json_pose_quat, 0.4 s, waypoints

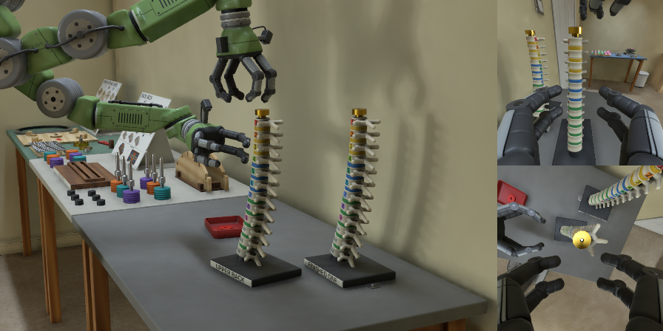R 580 -321 380, 11 -2 -99, 47 -88 7, 54, tips 19 -33 131, 18 37 137, -18 31 130, -18 -31 131. L 574 -206 255, 30 -94 -18, -95 -30 0, 55, tips 18 35 146, 18 -35 146, -18 -35 146, -18 36 146. Base. Camera 213 -1712 520, 25 95 -19, 97 -26 -1
{"right": {"position": [0.580, -0.321, 0.380], "rotation": [0.025, 0.968, 0.246, 0.049], "gripper": 0.054, "thumb": [0.019, -0.033, 0.131], "index": [0.018, 0.037, 0.137], "middle": [-0.018, 0.031, 0.130], "ring": [-0.018, -0.031, 0.131]}, "left": {"position": [0.574, -0.206, 0.255], "rotation": [0.378, 0.619, -0.454, 0.518], "gripper": 0.055, "thumb": [0.018, 0.035, 0.146], "index": [0.018, -0.035, 0.146], "middle": [-0.018, -0.035, 0.146], "ring": [-0.018, 0.036, 0.146]}, "base": [0.000, 0.000, 0.000]}

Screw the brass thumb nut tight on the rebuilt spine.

{"right": {"position": [0.527, -0.341, 0.406], "rotation": [0.078, 0.950, 0.267, 0.141], "gripper": 0.047, "thumb": [0.018, -0.032, 0.131], "index": [0.018, 0.031, 0.131], "middle": [-0.018, 0.031, 0.131]}, "left": {"position": [0.566, -0.196, 0.258], "rotation": [0.380, 0.617, -0.454, 0.519]}}
